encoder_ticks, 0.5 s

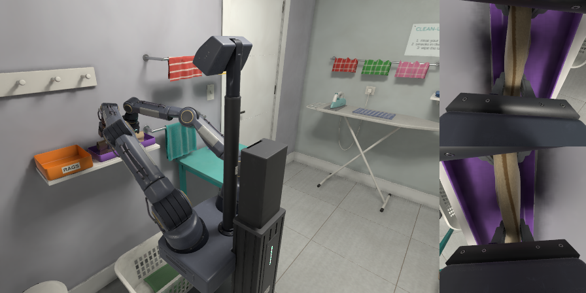R joints -22 62 7 30 -36 75 -63, 714 -21 280, 41 -1 -91, 91 -2 41, 28. L joints -13 55 12 40 -37 69 -69, 717 97 280, 42 -1 -91, -91 2 -42, 30. Torso joints 442. Base. Camera -503 616 796, 60 -70 -40, -76 -65 1
1797,2759,2133,2385,1641,2900,1329,28,1900,2669,2184,2508,1623,2837,1267,30,442,0,0,2048

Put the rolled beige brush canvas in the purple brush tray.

1800,2739,2131,2436,1640,2872,1346,24,1904,2656,2183,2546,1622,2816,1279,26,442,0,0,2048
